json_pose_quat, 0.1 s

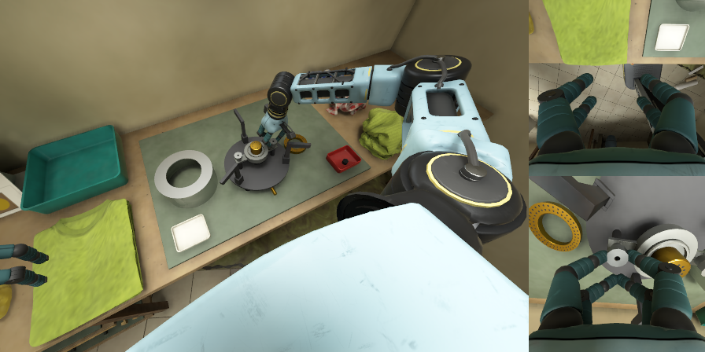R 499 -328 127, 17 2 -99, -5 100 1, 20, tips 18 -17 129, 19 19 130, -19 5 126, -19 -5 126. L 347 293 313, 0 -2 -100, -11 -99 2, 62, tips 19 39 131, 19 -39 131, -19 -39 131, -19 39 131. Base. Head -34 59. Camera 110 -38 663, 43 -29 -86, -56 -83 0
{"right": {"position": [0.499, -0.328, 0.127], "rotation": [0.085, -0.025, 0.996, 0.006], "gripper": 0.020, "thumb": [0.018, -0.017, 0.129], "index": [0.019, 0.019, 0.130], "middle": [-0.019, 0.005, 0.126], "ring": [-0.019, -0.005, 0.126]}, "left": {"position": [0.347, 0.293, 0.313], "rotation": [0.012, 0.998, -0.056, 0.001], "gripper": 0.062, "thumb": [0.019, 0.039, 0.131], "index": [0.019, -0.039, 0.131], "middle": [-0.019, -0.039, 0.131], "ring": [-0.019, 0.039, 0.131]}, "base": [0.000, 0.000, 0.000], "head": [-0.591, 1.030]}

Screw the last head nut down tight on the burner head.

{"right": {"position": [0.496, -0.338, 0.128], "rotation": [0.082, 0.280, 0.956, -0.044], "gripper": 0.005, "thumb": [0.018, 0.013, 0.112], "index": [0.019, -0.026, 0.097], "middle": [-0.019, -0.026, 0.102], "ring": [-0.019, 0.025, 0.101]}, "left": {"position": [0.346, 0.294, 0.313], "index": [0.019, -0.038, 0.131], "middle": [-0.019, -0.038, 0.131]}}
